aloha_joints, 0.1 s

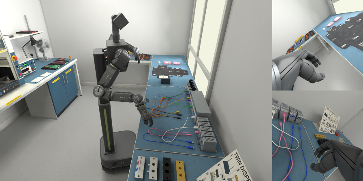R joints -43 12 43 123 8 -62 52, 198 -530 935, 11 -2 -99, 33 -94 5, 25, tips 12 20 105, 20 58 105, 5 58 105, -8 33 55, -18 32 50. L joints 58 99 -88 113 39 -63 112, 359 557 1034, 9 -2 -100, -29 -96 -1, 26, tips 13 -20 104, 20 -59 106, 5 -59 105, -8 -34 56, -18 -33 50. Torso joints 882. Base. Camera -64 -1433 1698, 17 87 -46, 98 -20 -1
[1.018, 1.725, -1.544, 1.976, 0.687, -1.100, 1.953, 0.32, 0.013, -0.020, 0.104, 0.020, -0.059, 0.106, 0.005, -0.059, 0.105, -0.008, -0.034, 0.056, -0.018, -0.033, 0.050, -0.757, 0.207, 0.748, 2.155, 0.147, -1.086, 0.911, 0.31, 0.012, 0.020, 0.105, 0.020, 0.058, 0.105, 0.005, 0.058, 0.105, -0.008, 0.033, 0.055, -0.018, 0.032, 0.050, 0.882, 0.000, 0.000, 0.000]

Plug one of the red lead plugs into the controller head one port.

[1.018, 1.725, -1.544, 1.976, 0.688, -1.100, 1.952, 0.32, 0.013, -0.020, 0.104, 0.020, -0.059, 0.106, 0.005, -0.059, 0.105, -0.008, -0.034, 0.056, -0.018, -0.033, 0.050, -0.756, 0.207, 0.747, 2.155, 0.145, -1.087, 0.911, 0.31, 0.013, 0.020, 0.105, 0.020, 0.059, 0.106, 0.005, 0.058, 0.105, -0.009, 0.033, 0.055, -0.018, 0.033, 0.050, 0.882, 0.021, 0.029, 0.096]
